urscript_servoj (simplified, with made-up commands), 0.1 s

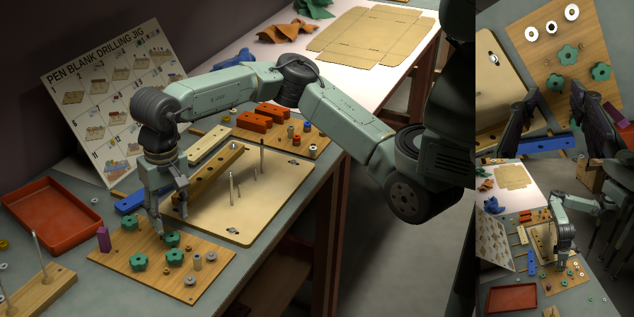R joints 23 106 -78 99 -72 100 -76, 658 237 929, 0 -1 -100, 42 91 -1, 48. Torso joints 583. Base. Camera 58 920 1668, 44 -70 -56, -86 -52 -3
servoj([0.3995, 1.8463, -1.3563, 1.7201, -1.2642, 1.7393, -1.3284])
rq_move(153)
set_torso([0.583])
set_base([0.000, 0.000, 0.0000])

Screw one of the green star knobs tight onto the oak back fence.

servoj([0.4010, 1.8424, -1.3597, 1.7224, -1.2630, 1.7295, -1.3622])
